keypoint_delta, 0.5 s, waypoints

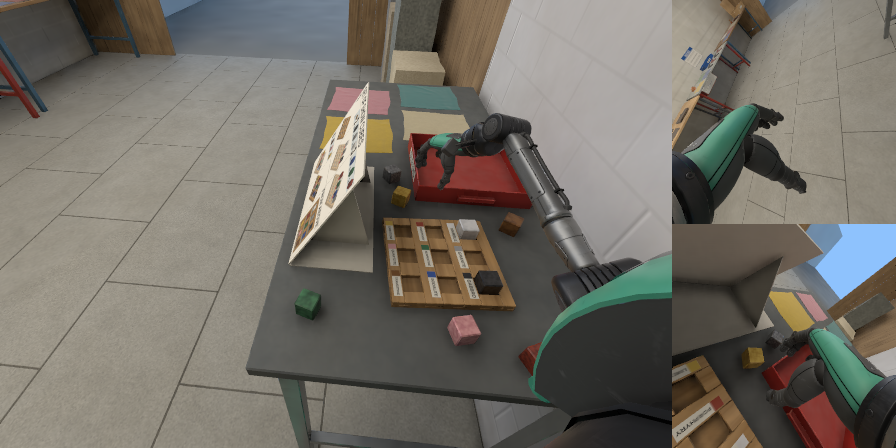R 244 445 637, -6 99 14, -43 -15 89, 66, tips 15 6 125, 24 87 125, 7 87 125, -10 40 66, -22 40 59. L -576 239 101, 0 100 0, 42 0 -91, 96, tips 15 12 123, 21 -106 124, 4 -106 125, -13 -107 122, -28 -104 102. Base. Head -25 42. Camera 571, 1 70 71, 100 -2 0

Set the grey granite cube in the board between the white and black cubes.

R495501516494499509494497499t500500500i500499500m500500500l500500500 L500500499500500500500500500 B500500500
